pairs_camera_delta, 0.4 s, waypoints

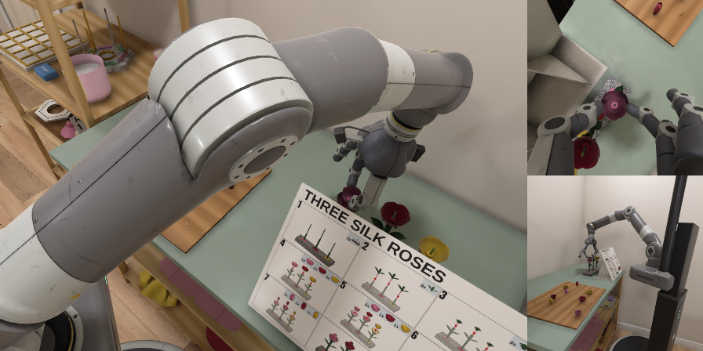R 188 31 758, -24 62 75, 9 -75 66, 36, tips 0 -31 175, 30 94 176, 0 28 178, -30 96 176. Camera 764, 3 -67 -74

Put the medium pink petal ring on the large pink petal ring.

position x=+0 y=+8 z=+9 rotation rx=-0.1 ry=-0.1 rz=-0.2 grip=-15 thumb thumb_x=+0 thumb_y=+9 thumb_z=-2 index index_x=+0 index_y=+0 index_z=+0 middle middle_x=+0 middle_y=-13 middle_z=-4 ring ring_x=+0 ring_y=+0 ring_z=+0
